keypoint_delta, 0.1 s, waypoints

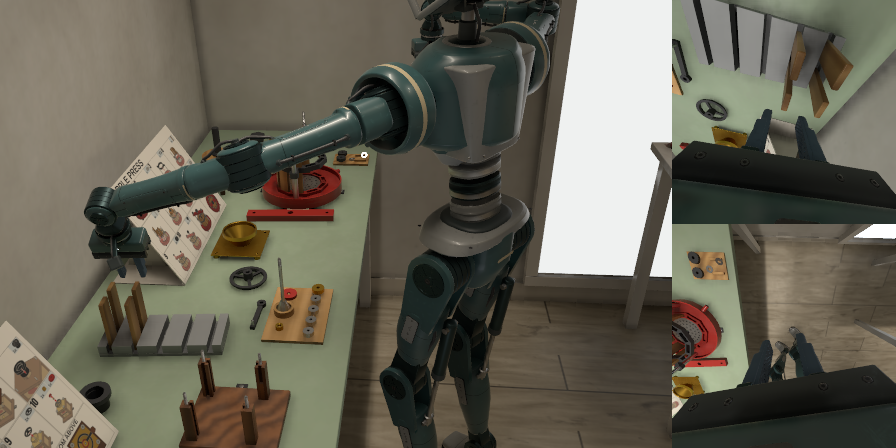R 262 643 1941, 1 100 1, 99 -1 14, 34. L -472 805 1196, 0 95 32, -100 0 2, 34. Base. Camera 973, -2 51 86, 100 4 0

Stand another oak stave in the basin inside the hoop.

R502500500496499500496501500 L500510500 B500500500
